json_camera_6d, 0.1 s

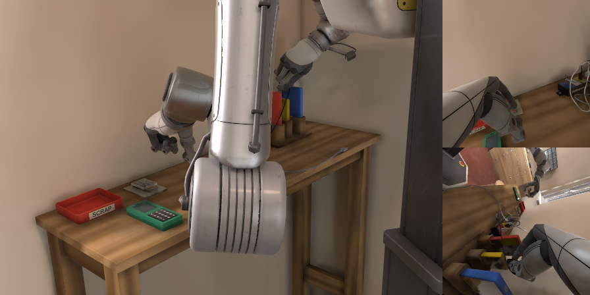R 171 -164 1437, -42 66 62, -66 25 -71, 0, tips 17 43 133, 17 61 135, 7 49 68, -11 46 60. L -83 15 1054, 19 74 65, 72 34 -60, 10, tips 17 -32 122, 18 -70 124, 7 -47 80, -11 -43 71. Base. Camera 449, -4 -95 -31
{"right": {"position": [0.171, -0.164, 1.437], "rotation": [0.625, 0.707, -0.331, -0.658, 0.249, -0.711], "gripper": 0.000, "thumb": [0.017, 0.043, 0.133], "index": [0.017, 0.061, 0.135], "middle": [0.007, 0.049, 0.068], "ring": [-0.011, 0.046, 0.060]}, "left": {"position": [-0.083, 0.015, 1.054], "rotation": [0.666, -0.582, 0.467, 0.722, 0.344, -0.601], "gripper": 0.010, "thumb": [0.017, -0.032, 0.122], "index": [0.018, -0.070, 0.124], "middle": [0.007, -0.047, 0.080], "ring": [-0.011, -0.043, 0.071]}, "base": [0.000, 0.000, 0.000]}

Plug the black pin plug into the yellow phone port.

{"right": {"position": [0.173, -0.153, 1.441], "rotation": [0.627, 0.703, -0.335, -0.659, 0.250, -0.709], "gripper": 0.000, "thumb": [0.021, 0.075, 0.116], "index": [0.025, 0.026, 0.115], "middle": [0.007, 0.048, 0.068], "ring": [-0.011, 0.046, 0.060]}, "left": {"position": [-0.083, 0.015, 1.055], "rotation": [0.666, -0.581, 0.468, 0.722, 0.343, -0.601], "gripper": 0.010, "thumb": [0.017, -0.031, 0.122], "index": [0.018, -0.069, 0.124], "middle": [0.007, -0.047, 0.080], "ring": [-0.011, -0.043, 0.072]}, "base": [0.000, 0.000, 0.000]}
